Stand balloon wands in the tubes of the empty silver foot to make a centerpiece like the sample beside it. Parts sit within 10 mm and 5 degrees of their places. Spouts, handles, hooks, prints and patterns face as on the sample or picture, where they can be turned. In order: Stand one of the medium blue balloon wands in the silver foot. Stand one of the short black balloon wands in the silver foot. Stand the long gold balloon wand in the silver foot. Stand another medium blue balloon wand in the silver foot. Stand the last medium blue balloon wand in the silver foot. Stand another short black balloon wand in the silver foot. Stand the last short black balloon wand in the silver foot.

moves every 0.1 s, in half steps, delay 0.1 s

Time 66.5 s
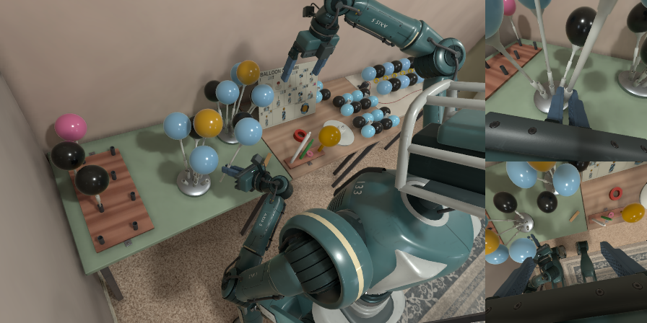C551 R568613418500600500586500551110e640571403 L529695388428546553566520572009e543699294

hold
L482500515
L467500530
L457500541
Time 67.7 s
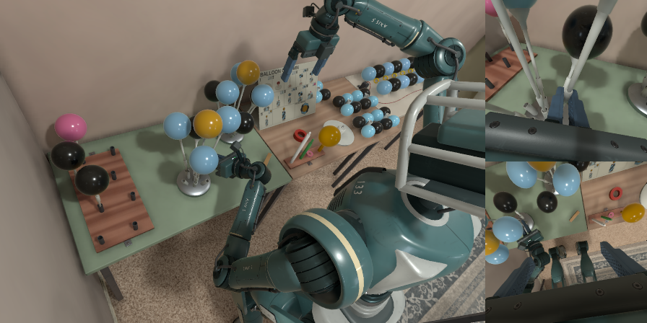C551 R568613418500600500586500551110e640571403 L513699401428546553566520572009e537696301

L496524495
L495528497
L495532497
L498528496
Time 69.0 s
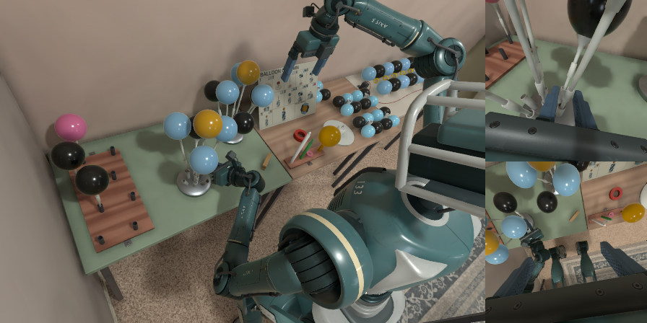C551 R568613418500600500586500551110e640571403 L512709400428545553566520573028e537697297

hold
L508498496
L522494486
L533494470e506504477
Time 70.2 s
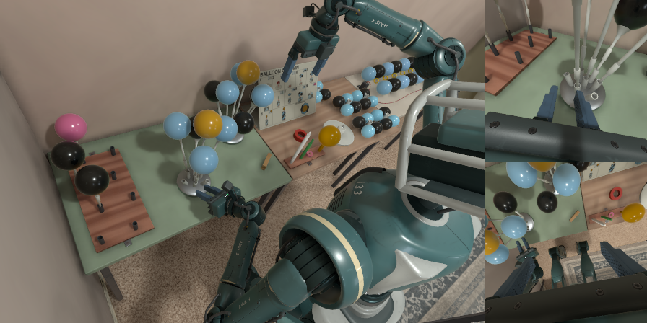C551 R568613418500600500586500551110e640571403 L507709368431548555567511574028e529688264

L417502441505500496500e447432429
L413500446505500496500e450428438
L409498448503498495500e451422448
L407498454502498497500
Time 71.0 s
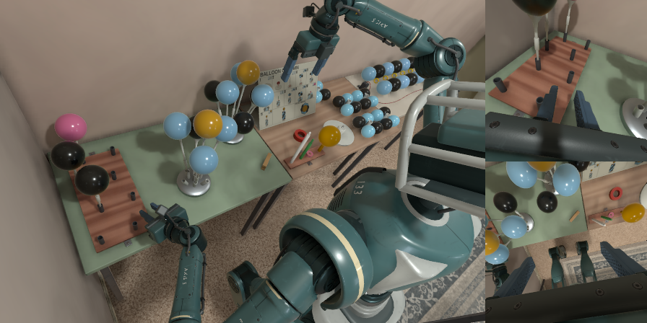C551 R568613418500600500586500551110e640571403 L468708348434549557566503575028e511660245

L397498486502498497500
L401500502
L410504517
L424506525500500500500
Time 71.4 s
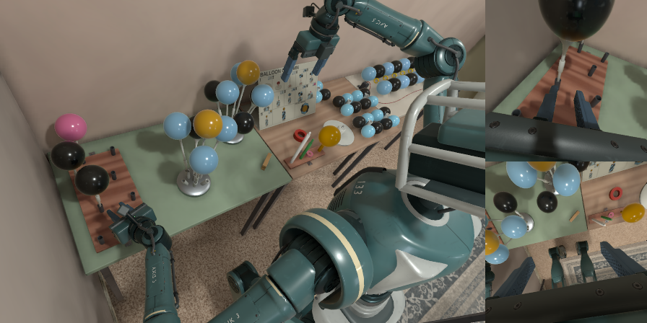C551 R568613418500600500586500551110e640571403 L446708346434549557566501575028e504652247

L448508529
L465508529
L473508528
L482506519
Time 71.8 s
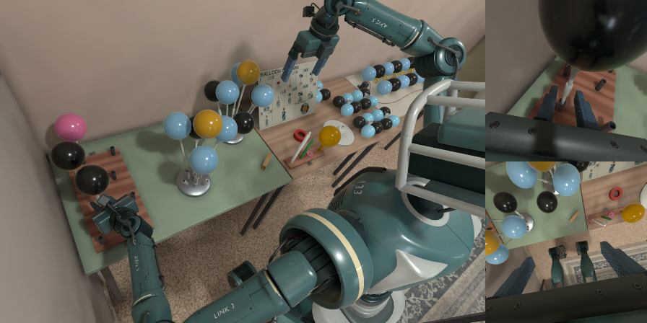C551 R568613418500600500586500551110e640571403 L434709354434549557566500575028e500657258

L493502507
hold
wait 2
L500500500500500500478
hold
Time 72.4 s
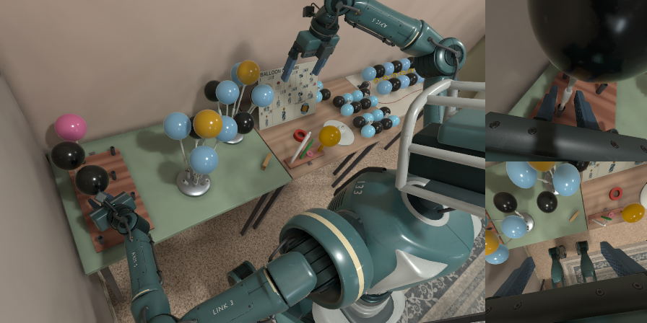C551 R568613418500600500586500551110e640571403 L433710355434549557566501575028e500658259

hold
hold
hold
hold
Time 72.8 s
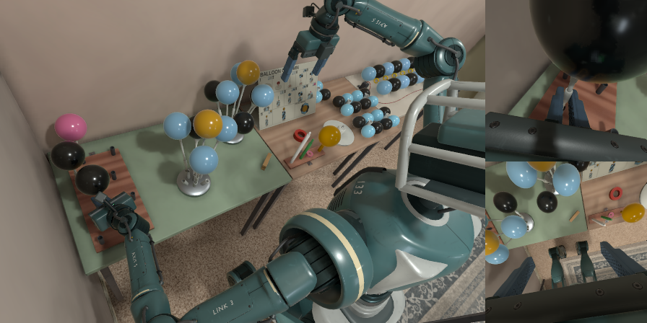C551 R568613418500600500586500551110e640571403 L433710355434549557566501575010e500658259

L500498500500500500496
L500484500
L500468500
L500456500
L503452500
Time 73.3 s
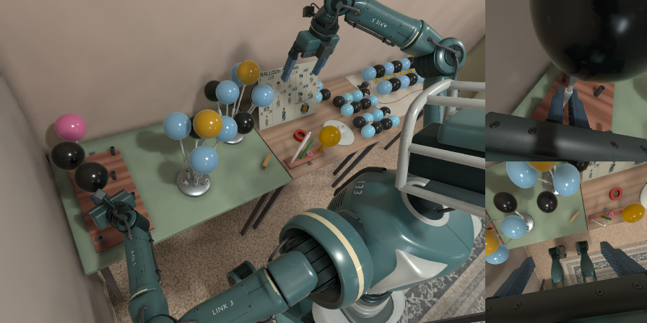C551 R568613418500600500586500551110e640571403 L433703355434549557566501575009e498653257

L511462498500498500500
L523478494500496500500
L544488489499494502500e501484484
L568494484499490502500e505484479
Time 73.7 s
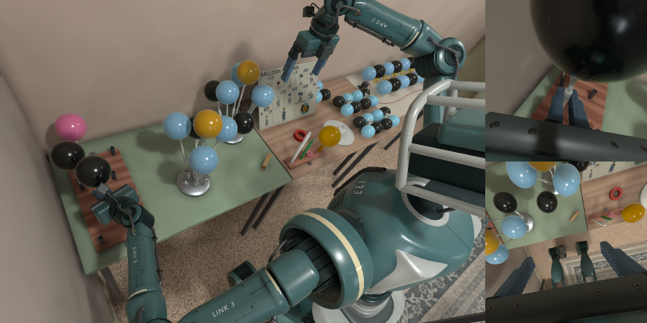C551 R568613418500600500586500551110e640571403 L437698353433549556564501577009e497649255

L584496481499488502500
L593498479499486502500
L597500480499486502500
L600500480498486503500
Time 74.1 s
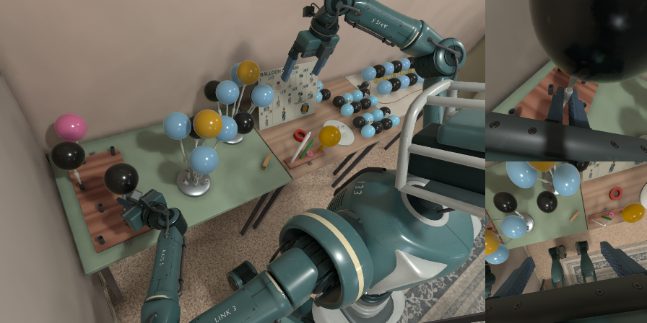C551 R568613418500600500586500551110e640571403 L456697349427549548557503582009e499647251

L600502480498486503500
L599504481498486503500e532562503
L601504485496486502500
L600502490496488502500
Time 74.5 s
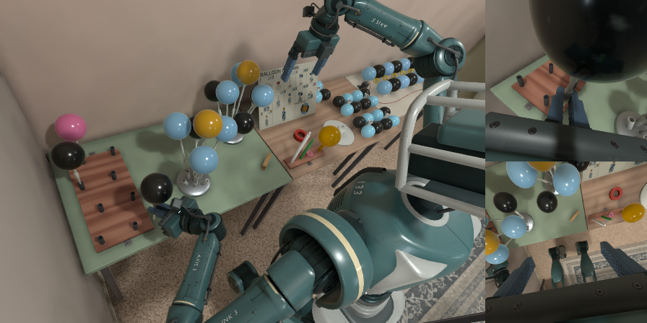C551 R568613418500600500586500551110e640571403 L479697345422548540548506588009e505658250

L599504491496490502500
L599504494498492503500
L601504502498494503500e561576538
L600502514495496504500e564574548
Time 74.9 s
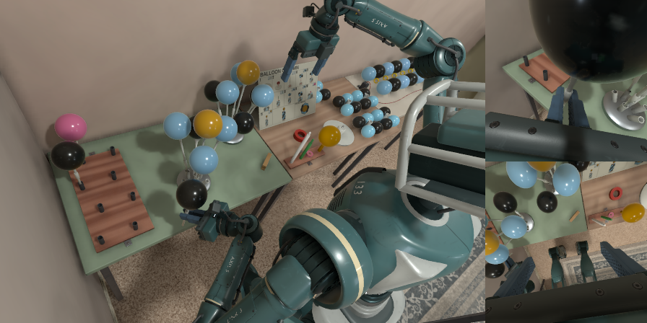C551 R568613418500600500586500551110e640571403 L504698344418547533541509591009e521680256

L596502531495504504500e589576548
L589500548495510504500e605568542
L575498567498518503500e578550552
L561494584498524503500e538532564
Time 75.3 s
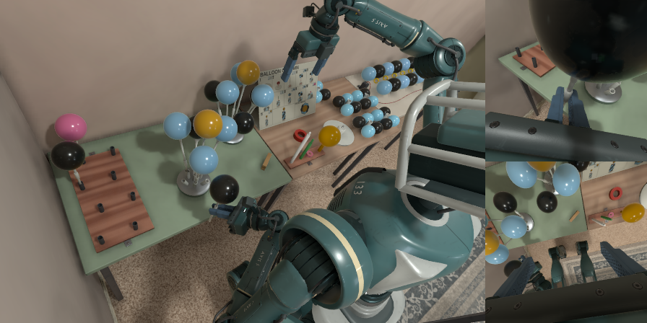C551 R568613418500600500586500551110e640571403 L524698354419546537548514587009e540694268

L546492591499528502500e512520567
L536492589500528500500e502512560
L527494573500524500500e497506547
L518494551500518500500
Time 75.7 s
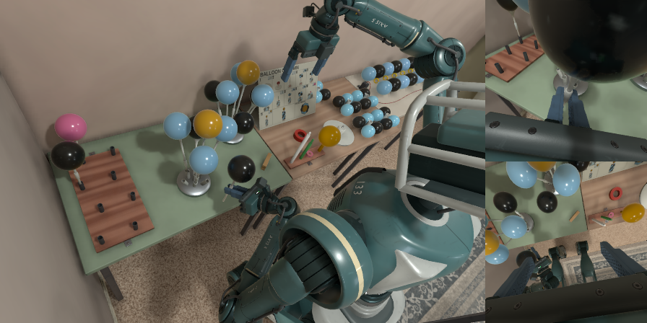C551 R568613418500600500586500551110e640571403 L533696373427545552563515576009e542698281

L509496526500510500500
hold
hold
hold
hold
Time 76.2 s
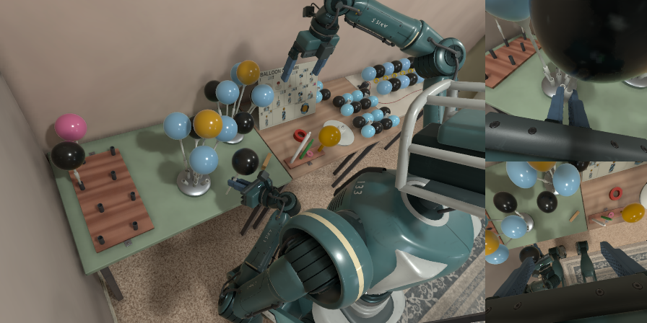C551 R568613418500600500586500551110e640571403 L534695376430545555567515573009e541698283

L495500504505500506500
L489500509510502510500
L486500512514504515500
L484500516516504519500
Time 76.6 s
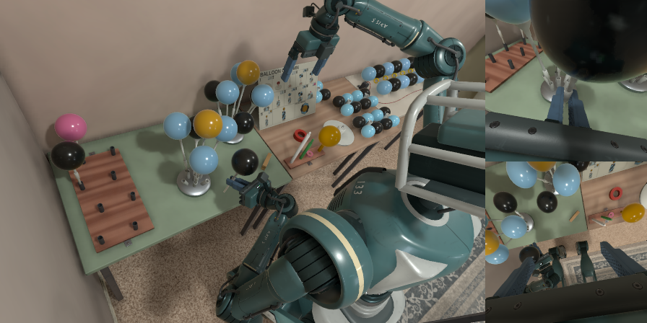C551 R568613418500600500586500551110e640571403 L533695378428539558566515573009e540697282

L479502519518504520500
L474502523519506518500
L471502524516504516500
L472504522512502514500
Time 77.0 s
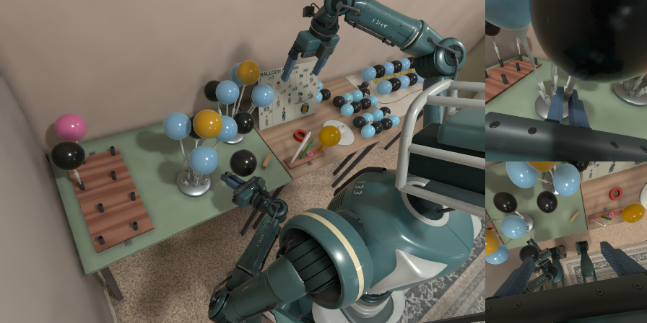C551 R568613418500600500586500551110e640571403 L527696383425518564567515573009e534695280

L477510518507502507500
L481516513503502502500
L487518508
L490520503e492498504
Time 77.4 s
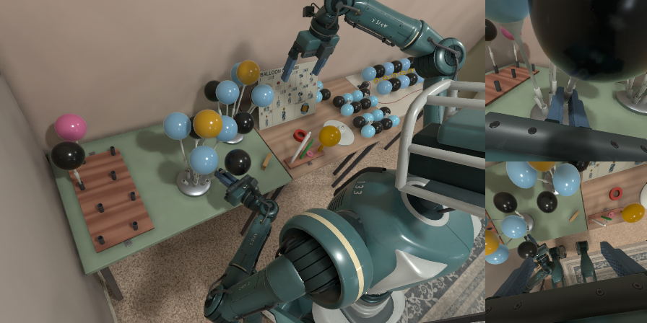C551 R568613418500600500586500551110e640571403 L522699386426513566567514573009e532694281

L490522503e492498504
L490524503
L490526503
L489528505
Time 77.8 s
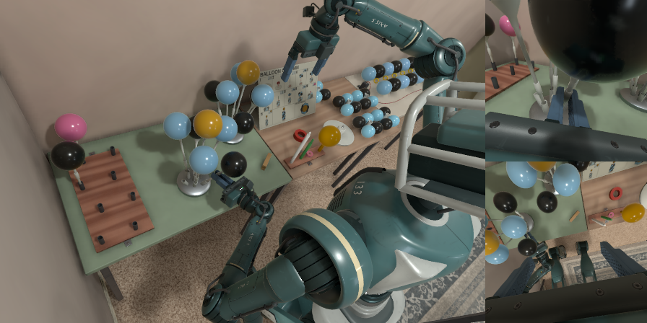C551 R568613418500600500586500551110e640571403 L520704387426513566567514573009e531694281

L489526505
L492518501
L496510502
hold
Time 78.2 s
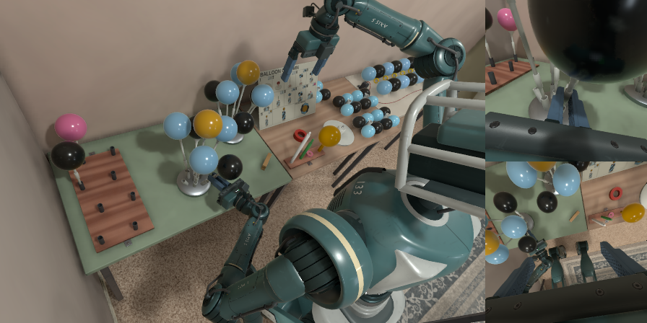C551 R568613418500600500586500551110e640571403 L518708387426513566567514573009e531694281

L500500500
hold
L500498500500498500519
hold
L500500500
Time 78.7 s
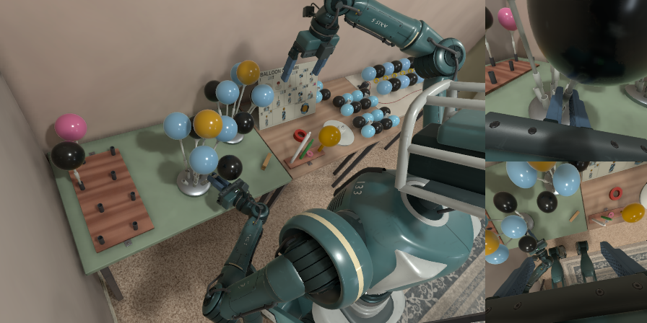C551 R568613418500600500586500551110e640571403 L518708388425513565566514574021e531694282

hold
L502500497
L514500488
L527498475
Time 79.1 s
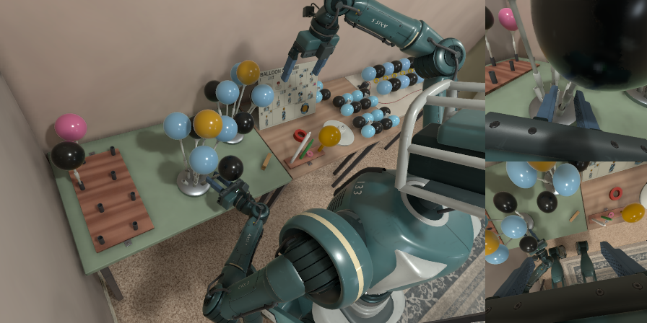C551 R568613418500600500586500551110e640571403 L519708387425513565566514574028e531694281

L538498460498500499500
L537498450498500496500e507496466
L516502450499498492500
L485502455496496488500
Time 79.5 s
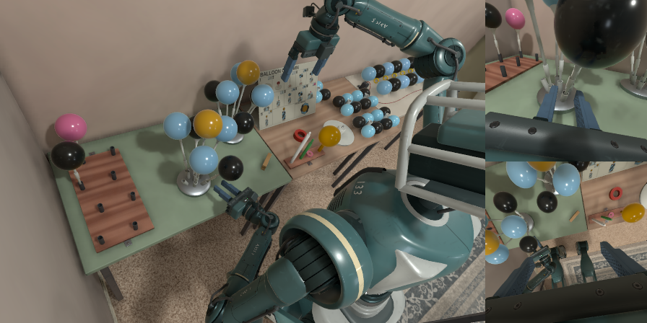C551 R568613418500600500586500551110e640571403 L526708378425515565567513573028e534694275

L449504462495494482500
L420504468495492479500
L404506474494492481500e444460473
L399504480493494483500e439454479
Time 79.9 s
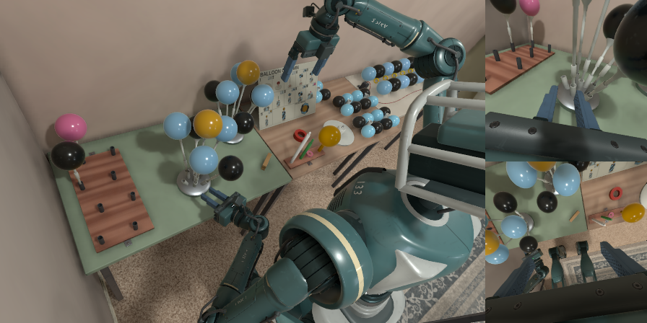C551 R568613418500600500586500551110e640571403 L513709369425528560564507576028e527689267

L395500485494494484500e443452484
L393500489496494485500e446452486
L393500489495494487500e451452490
L395498490496494488500e454452492
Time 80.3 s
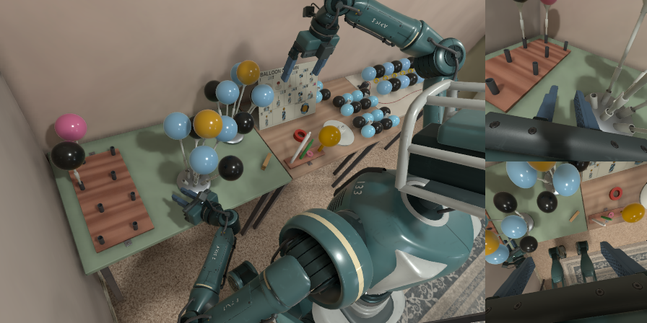C551 R568613418500600500586500551110e640571403 L489710366427539555561503579028e514678263

L394498491497496490500e459452496
L395498492497496490500e464456499
L394496491497496490500
L395496492497496493500
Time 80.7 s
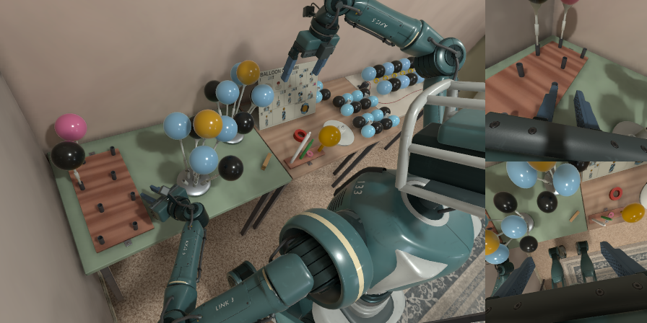C551 R568613418500600500586500551110e640571403 L465709364428547552558499581028e505668262

L396496495498498496500
L395496497498498496500
L395496500
L394496504498498499500
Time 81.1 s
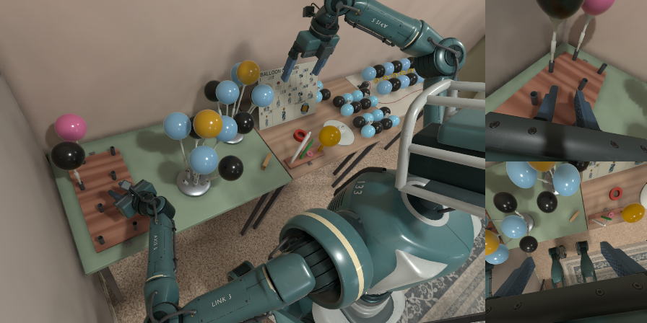C551 R568613418500600500586500551110e640571403 L442708363429550550556498582028e500662264

L402502514
L411504523
L433508526500500500500
L452510527
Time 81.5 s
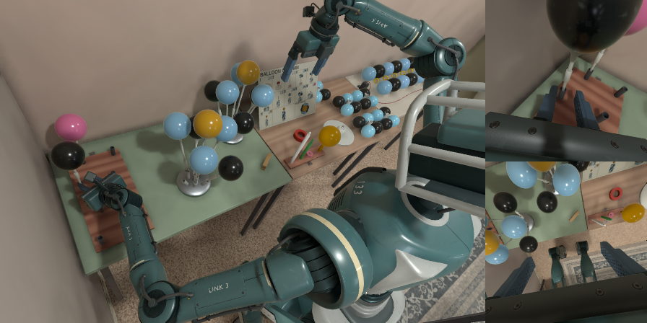C551 R568613418500600500586500551110e640571403 L420708367429550549556498583028e497662275

L466510525
L472508522
L485504514
hold
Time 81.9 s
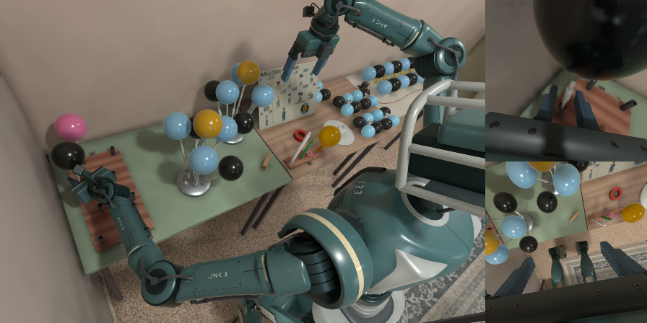C551 R568613419500600500586500551110e640571403 L413710373429550549556498583028e496663286

L501500498
hold
hold
hold
L500500500500500500478
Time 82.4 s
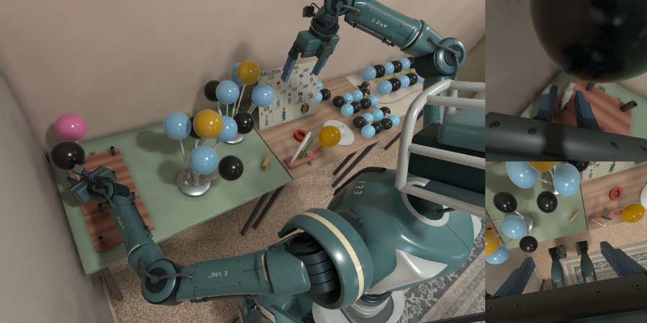C551 R568613418500600500586500551110e640571403 L413710372429550549556498583028e496663286

hold
hold
hold
hold
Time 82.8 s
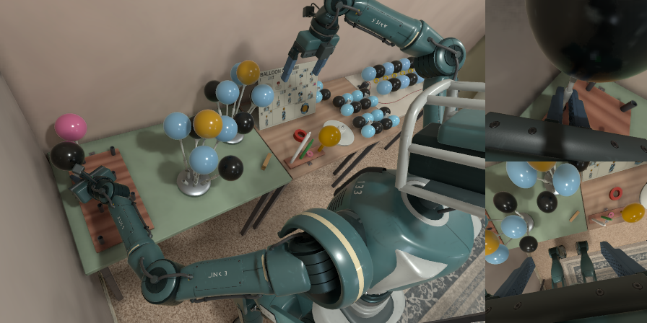C551 R568613418500600500586500551110e640571403 L413710372429550549556498583010e496663286

hold
L500492500500500500496
L500478500e491484491
L500462500e488478486
L500452500e489476485
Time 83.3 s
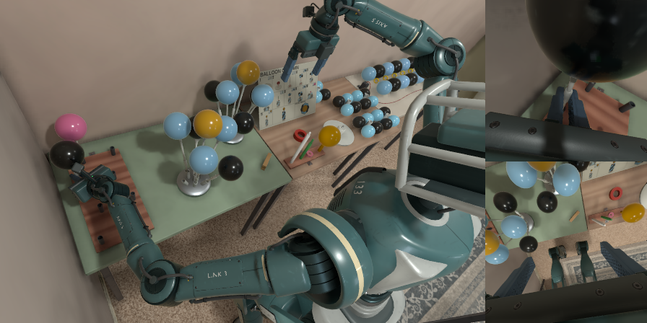C551 R568613418500600500586500551110e640571403 L413706372429550549556498583009e494661284

L506458499e490478483
L513470499501502498500
L531482497505506496500
L555490495506510495500
